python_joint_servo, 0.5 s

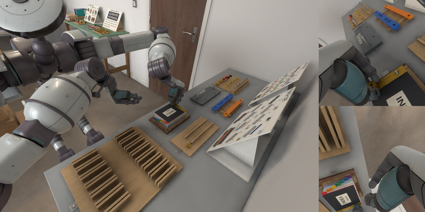R joints 117 20 -74 135 -111 72 81, 497 215 143, 59 74 -33, -56 7 -83, 4, tips 21 41 153, 24 76 154, 9 54 93. L joints 148 72 -110 129 69 -112 132, 590 419 75, 0 0 -100, -17 -98 0, 9, tips 22 -41 153, 33 -71 155, 9 -71 155. Torso joints 272. Base. Camera 948 -196 584, -47 63 -62, 77 64 6
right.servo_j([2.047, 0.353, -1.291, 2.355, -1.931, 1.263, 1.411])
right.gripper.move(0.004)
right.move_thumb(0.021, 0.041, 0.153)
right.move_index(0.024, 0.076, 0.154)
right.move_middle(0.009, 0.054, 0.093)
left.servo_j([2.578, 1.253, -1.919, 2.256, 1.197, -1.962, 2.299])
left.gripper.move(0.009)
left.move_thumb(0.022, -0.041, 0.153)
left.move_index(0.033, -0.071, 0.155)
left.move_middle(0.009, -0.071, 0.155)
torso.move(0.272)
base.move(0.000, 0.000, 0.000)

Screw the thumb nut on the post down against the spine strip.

right.servo_j([2.042, 0.354, -1.295, 2.354, -1.935, 1.260, 1.410])
left.servo_j([2.581, 1.547, -1.884, 2.365, 1.000, -1.402, 1.277])
left.gripper.move(0.000)
left.move_thumb(0.022, -0.053, 0.150)
left.move_index(0.032, -0.065, 0.152)
left.move_middle(0.009, -0.065, 0.153)
torso.move(0.274)
